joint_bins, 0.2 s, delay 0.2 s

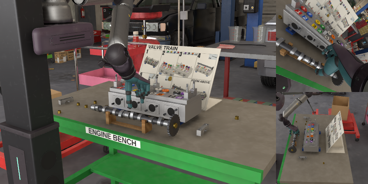R joints 3 92 -38 130 -28 -87 24, 281 -165 108, 0 -4 -100, 100 -1 0, 42, tips 15 8 124, 15 86 125, 7 44 74, -10 40 66, -21 39 60. Torso joints 918. Base. Camera -714 -904 499, 78 57 -27, 58 -81 -3

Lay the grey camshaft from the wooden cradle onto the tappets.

128 128 129 128 128 128 128 112 128 128 128 128 128 128 128 128 128 128 128 128 128 128 128 128 128 128 128
